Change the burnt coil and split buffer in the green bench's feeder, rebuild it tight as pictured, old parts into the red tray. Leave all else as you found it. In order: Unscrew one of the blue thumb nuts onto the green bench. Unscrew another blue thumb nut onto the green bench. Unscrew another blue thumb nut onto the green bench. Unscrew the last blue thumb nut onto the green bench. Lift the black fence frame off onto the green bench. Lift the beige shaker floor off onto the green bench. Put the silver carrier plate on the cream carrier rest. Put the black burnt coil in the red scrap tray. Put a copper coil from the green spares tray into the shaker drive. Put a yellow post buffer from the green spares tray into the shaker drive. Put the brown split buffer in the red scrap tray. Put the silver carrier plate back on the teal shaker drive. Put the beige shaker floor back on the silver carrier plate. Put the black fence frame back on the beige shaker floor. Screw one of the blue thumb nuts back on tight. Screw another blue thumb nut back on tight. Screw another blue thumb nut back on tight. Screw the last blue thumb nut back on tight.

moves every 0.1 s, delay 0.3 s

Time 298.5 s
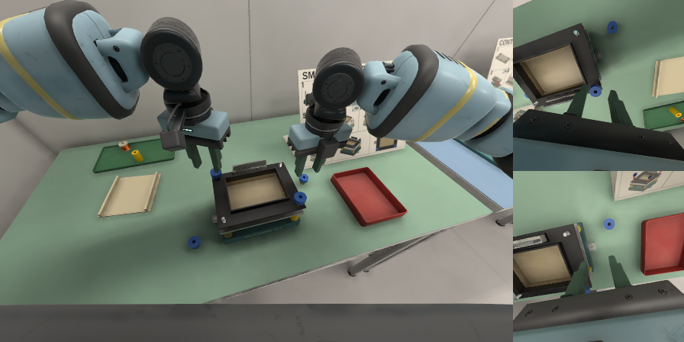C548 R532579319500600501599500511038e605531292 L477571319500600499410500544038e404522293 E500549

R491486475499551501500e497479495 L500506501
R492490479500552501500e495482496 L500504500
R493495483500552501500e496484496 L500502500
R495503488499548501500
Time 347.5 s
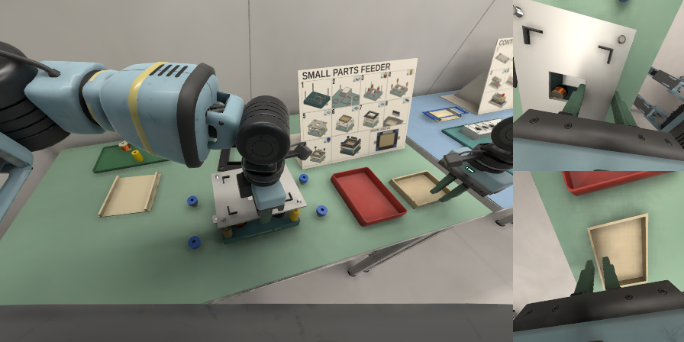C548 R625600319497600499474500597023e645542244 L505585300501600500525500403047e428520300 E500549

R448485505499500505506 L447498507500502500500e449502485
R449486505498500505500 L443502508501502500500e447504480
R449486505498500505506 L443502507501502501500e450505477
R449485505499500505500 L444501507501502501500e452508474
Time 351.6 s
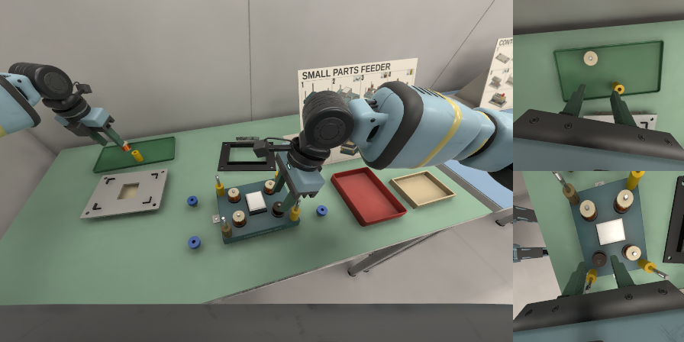C548 R516590307476597494474500597044e605539292 L385593368499598522600499508046e383534281 E500549

hold
L499501501501500501505
hold
hold
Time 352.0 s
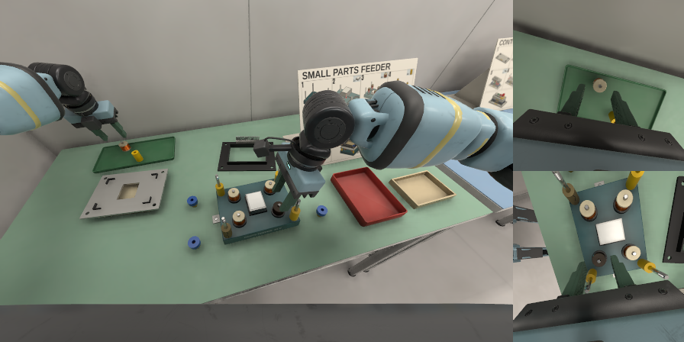C548 R516590307476597493474500597044e605539292 L381596376494597523596499529049e389537286 E500549

hold
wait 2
R500509499 L502509503
R500518499 L503518506
R500526500 L503526505
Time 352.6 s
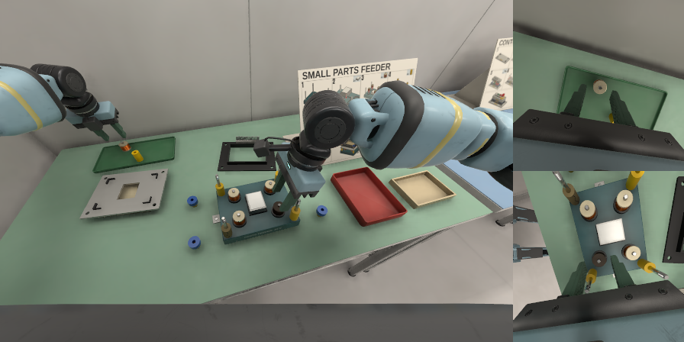C548 R516590307476597494474500597044e605539292 L381596376493597524596500529044e389537286 E500549

R500527500 L501525503
R500519500 L499517500
L500506500
hold
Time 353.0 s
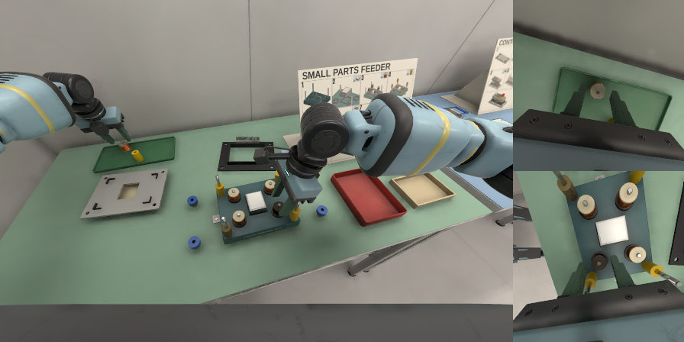C548 R516598307476597493474500597044e605545292 L381605378493597524596500529044e392542288 E500549

R500500500500500500460 L500500500500500500460
R500500500500500500460 L500500500500500500460
R500500500500500500461 L500500500500500500460
L500500500500500500470
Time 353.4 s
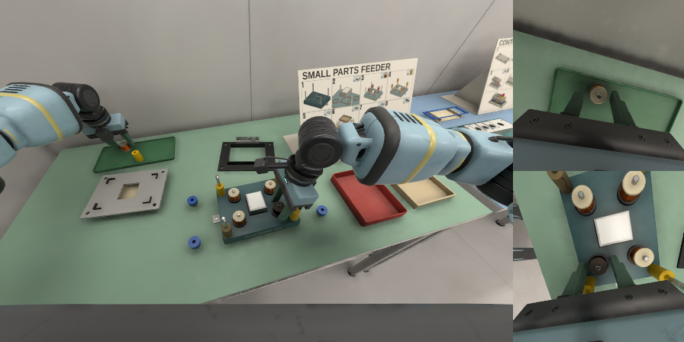C548 R516601307476597493474500597044e605546292 L381607378493597524596500529044e392543288 E500549

hold
hold
hold
hold
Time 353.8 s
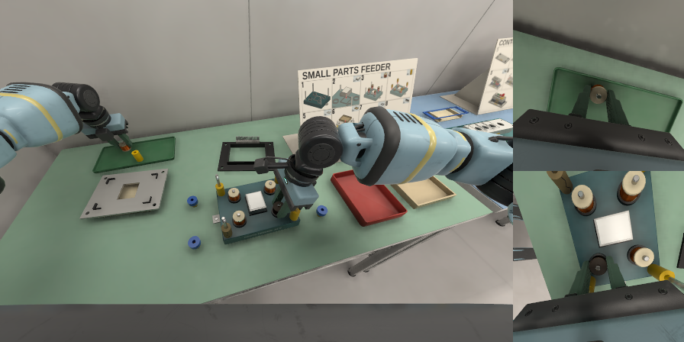C548 R516601307476597493474500597029e605546292 L381607378493597524596500529029e392543288 E500549

R500490500e501491500 L500491500
R500479500 L502482499
R500471499 L511474494500504500500e489482492
R501469499 L524474488500508500500e482480486
R502465500 L536477482500512500500e479482483
R506465501 L546484477499515500500e481488482
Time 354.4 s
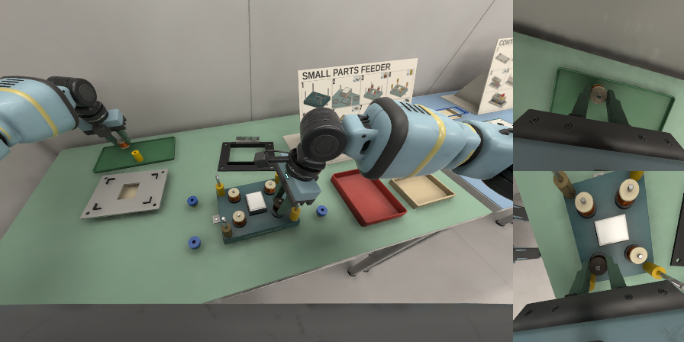C548 R516594307476597493474500597029e605541292 L383601377494597524596500526029e390540287 E500549

R519469505 L550487475499517500500e485490485
R533478509 L552487475500517500500e489491488
R544492511 L552488474499517500500e493491491
R547503512 L553488474499518499500
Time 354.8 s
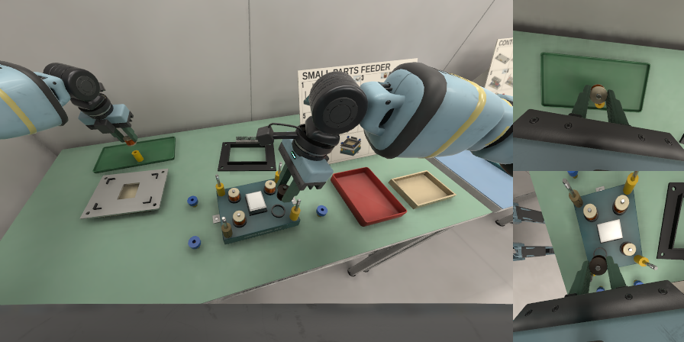C548 R520579308476597494474500597029e608534291 L401593368498597525600500506029e382533280 E500549

R547514512 L552489475499518499500
R545519512500501500500 L551489475500517500500
R545522512 L552489475500517500500e505493504
R545522512e522508477 L552488475499517499500e509491506
